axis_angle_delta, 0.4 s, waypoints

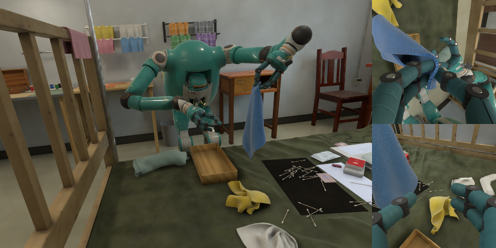R 629 -72 292, 81 50 -30, 53 -85 1, 47, tips 0 -33 146, 12 31 147, -12 31 147. L 674 104 458, -13 -66 -74, -13 -73 67, 0, tips 0 7 146, 12 -8 148, -12 -9 148. Base. Camera 1448 -365 597, -93 19 -32, 22 97 -6

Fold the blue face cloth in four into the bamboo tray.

right gripper: 4.6; thumb: 0.0 0.0 0.0; index: 0.0 0.0 0.0; middle: 0.0 0.0 0.0
left position: 0.2 -0.1 0.0; rotation: 0.50 -0.63 -0.60 2.5; thumb: 0.0 -1.1 -0.5; index: 0.0 1.0 -0.4; middle: 0.0 1.2 -0.5
